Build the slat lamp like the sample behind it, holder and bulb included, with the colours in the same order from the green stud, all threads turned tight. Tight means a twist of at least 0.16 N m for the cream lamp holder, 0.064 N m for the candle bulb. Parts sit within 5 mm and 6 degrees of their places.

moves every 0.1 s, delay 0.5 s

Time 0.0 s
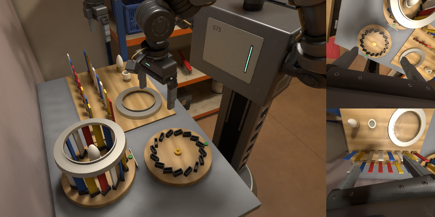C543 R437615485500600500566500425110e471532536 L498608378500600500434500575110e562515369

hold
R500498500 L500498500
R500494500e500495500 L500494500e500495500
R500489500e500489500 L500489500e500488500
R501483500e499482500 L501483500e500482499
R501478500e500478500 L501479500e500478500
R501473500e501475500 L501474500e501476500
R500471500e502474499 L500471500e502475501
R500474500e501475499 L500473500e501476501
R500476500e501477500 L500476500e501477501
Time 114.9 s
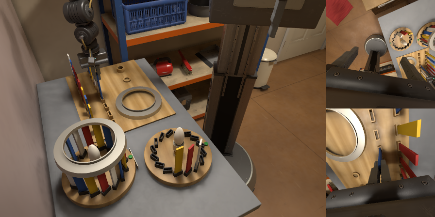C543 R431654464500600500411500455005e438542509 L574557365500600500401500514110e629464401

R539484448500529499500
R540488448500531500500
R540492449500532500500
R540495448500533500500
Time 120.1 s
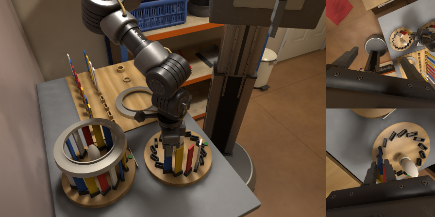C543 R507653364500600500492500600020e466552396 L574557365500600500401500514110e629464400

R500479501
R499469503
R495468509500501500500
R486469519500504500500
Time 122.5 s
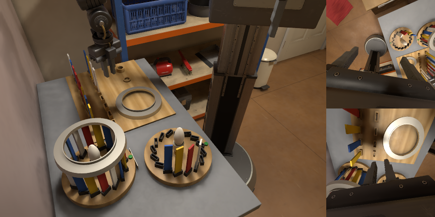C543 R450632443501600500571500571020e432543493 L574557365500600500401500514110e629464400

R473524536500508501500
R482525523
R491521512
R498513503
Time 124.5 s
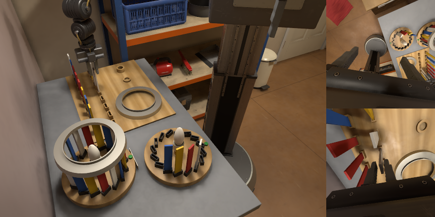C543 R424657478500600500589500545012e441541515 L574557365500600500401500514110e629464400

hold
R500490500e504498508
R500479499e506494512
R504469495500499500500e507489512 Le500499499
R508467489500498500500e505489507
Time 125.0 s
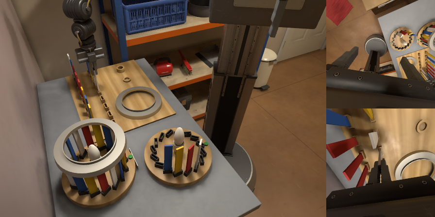C543 R424657478500600500589500545005e441542515 L575557365500600500401500514110e629464400

R518467477500496500500
R526470464500493500500
R533475453500491500500
R537480447501490500500
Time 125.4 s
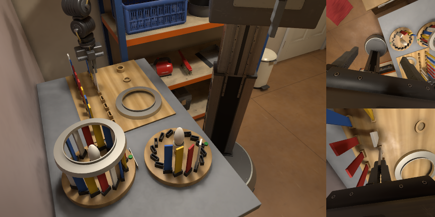C543 R424653477500600500589500545005e442541518 L574557365500600500401500514110e629464400

R538484444501489500500
R538488445500488499500
R540492445500487499500
R540495446500486500500
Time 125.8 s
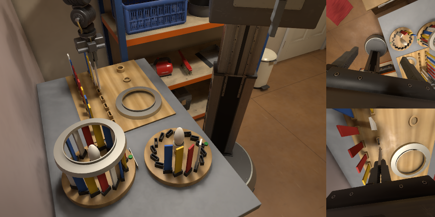C543 R430641469500600500587501550005e442537518 L575556365500600500401500514110e629464400

R540496445500486500500
R540497444500486500500
R540497443500486500500e500509421
R540497444500487500500e507502421
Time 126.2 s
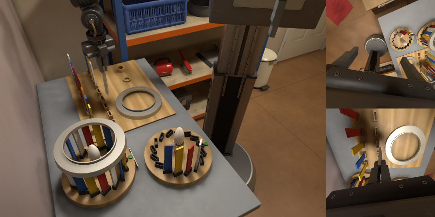C543 R445634447499600500578500562005e434538500 L574557365500600500401500514110e629464400

R540496444500487499500e514493421
R540498446500487499500e520484423
R539500445499488500500e527478425 Le500500499
R538502445499489500500e532486432
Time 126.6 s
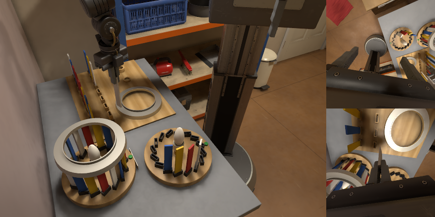C543 R461632425500600500565500576005e429544472 L574557365500600500401500514110e629464400

R538508446500489500500e535498438
R537514448500490500500e537506444
R532520455499493500500
R526524464499495500500
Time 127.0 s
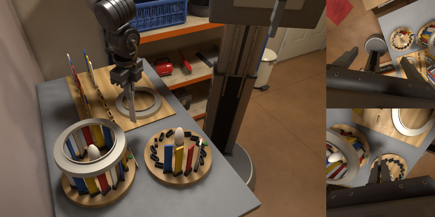C543 R477631402500600501549499587005e435542439 L574557365500600500401500514110e629464400

R516525478
R507522490
R501514498
hold
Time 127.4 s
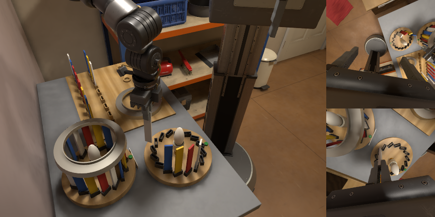C543 R492634380500600501535499594005e449539413 L575557365500600500401500514110e629464400

hold
hold
hold
R501500500
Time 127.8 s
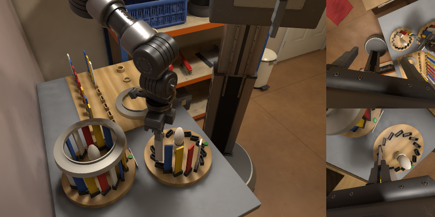C543 R500644369500600501531500595005e458545402 L575557365500600500401500514110e629464400

R501501500
R501503500
R501505500
R500505501
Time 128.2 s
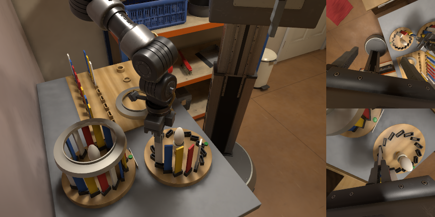C543 R499645369500600500531500595005e458546402 L574557365500600500401500514110e629464400

R500505501
R500505500
R500506500
R500506500
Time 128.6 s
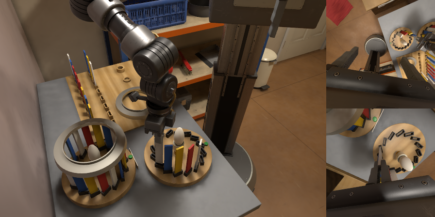C543 R500646369500600500531500595005e458547402 L574557365500600500401500514110e629464400

R500505500
R500505500
R500505500
R500505500
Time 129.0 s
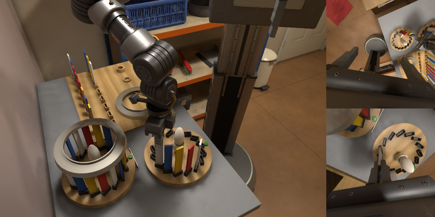C543 R500648369500600500531500595005e459548402 L574557365500600500401500514110e629464400

R500505500
R500504501500500500515
hold
R500500500
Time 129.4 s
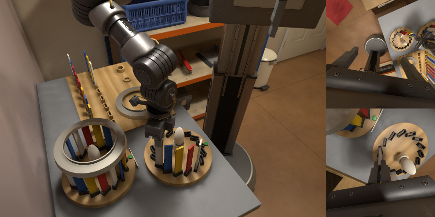C543 R500650369500600500531500595005e459550402 L574557365500600500401500514110e629464400

hold
hold
hold
hold
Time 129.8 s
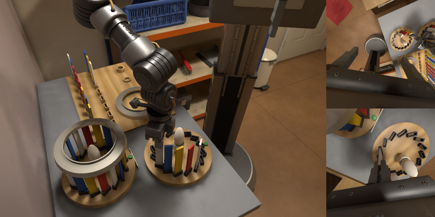C543 R500652369500600500531500595005e459551402 L574557365500600500401500514110e629464400

hold
hold
hold
hold
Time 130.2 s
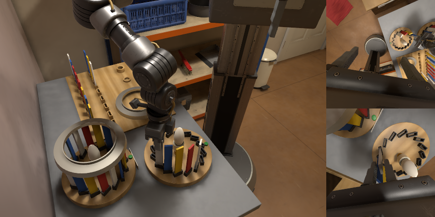C543 R500652369500600500531500595020e459551402 L574557365500600500401500514110e629464400

hold
hold
R500490500
R500480501
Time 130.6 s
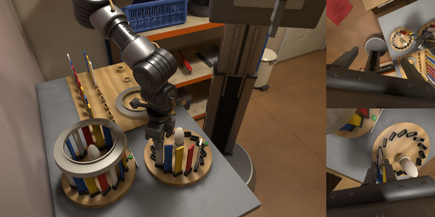C543 R500652369500600500531500595020e459551402 L574557365500600500401500514110e629464400

R498471503e495479502
R495468507
R486469516500502500500
R477473526500504500500
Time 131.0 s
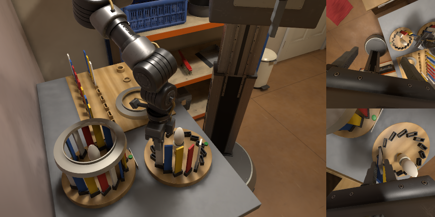C543 R500652369500600500531500595020e459551402 L574557365500600500401500514110e629464400

R466479537500506500500
R460484543500508500500
R457489548501509500500
R457493549501510500500e468497561
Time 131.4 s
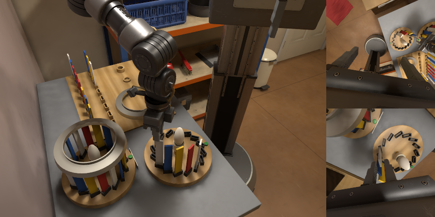C543 R498640371500600500531500595020e457544404 L575557365500600500401500514110e630464400

R457497549501510500500e471499565
R457500548500510500500e476502569
R457501548500510500500
R457502548500511500500
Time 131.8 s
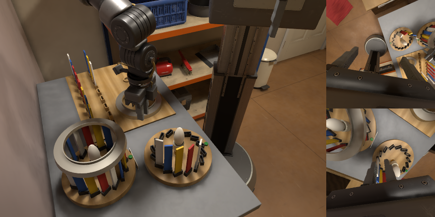C543 R485632386500600499540501592020e444539419 L574557365500600500401500514110e630464400

R456501549501512500500
R456500549501512500500
R457500549500511501500
R458500548500511501500
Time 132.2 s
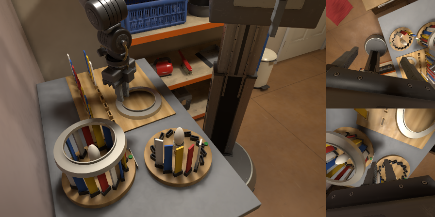C543 R467631406500600499553500585020e433539446 L575557365500600500401500514110e629464400

R458500548500512500500e511499557
R458500548500512500500e513487548 Le500500500
R457500549500511501500e513476540 Le500501500
R456501548500510501500e513478533
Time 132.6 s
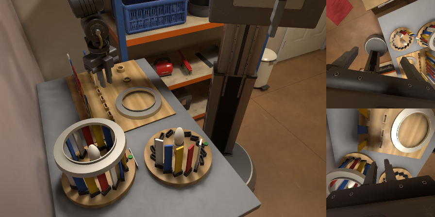C543 R449631426501600500566500575020e430542475 L574557365500600500401500514110e629464400

R456504547500510501500e512487528
R457508547500509500500
R458512547500509500500
R459516545500508500500
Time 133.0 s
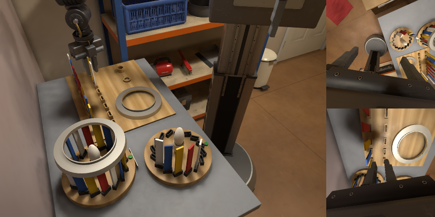C543 R432632446501600500577500564020e434542499 L574557365500600500401500514110e629464400

R464520540500506501500
R471524532500504501500
R482524520e497512494
R491522510
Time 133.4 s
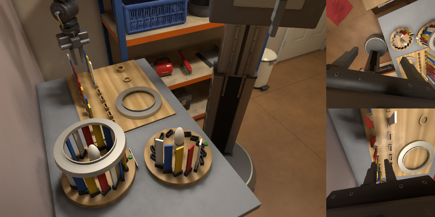C543 R414634465501600500585500553020e439535511 L575556365500600500401500514110e630464400

R497513503
hold
hold
hold
